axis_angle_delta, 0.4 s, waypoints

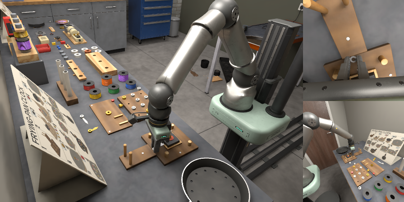R 583 61 24, 0 0 -100, -26 -97 0, 14. Camera 915 482 600, -48 -67 -57, -84 54 6

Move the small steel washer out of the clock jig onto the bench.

position: 0.7 1.1 1.6; rotation: -0.81 -0.54 0.21 0.1; gripper: 0.7
